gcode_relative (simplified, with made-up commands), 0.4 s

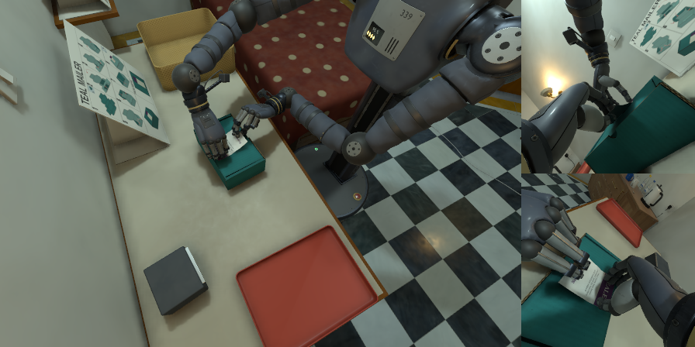R 584 -95 889, 1 0 -100, -2 100 0, 37, tips 16 19 124, 21 71 125, 4 70 125, -13 73 122, -27 75 109. L 507 -101 898, 79 32 -53, -58 10 -81, 1, tips 16 -41 124, 24 -57 125, 7 -55 125, -10 -43 56, -22 -42 50. Camera 714 338 1513, -27 -39 -88, -85 52 3

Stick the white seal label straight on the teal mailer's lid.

T1 G91 G1 X-0.3 Y0.2 Z-0.2 A0.0 B0.0 C0.0 S23.9
T1 M100 (thumb) 0.1 1.7 0.0
T1 M100 (index) 0.0 -1.7 -0.6
T2 G91 G1 X0.0 Y0.0 Z0.0 A0.0 B0.0 C0.0 S19.1
T2 M100 (thumb) 0.0 11.0 0.1
T2 M100 (index) -0.1 -3.9 -0.1
T2 M100 (middle) 0.0 -4.9 -0.2
T2 M100 (ring) 0.3 2.1 6.0
T2 M100 (little) 0.5 1.6 4.2
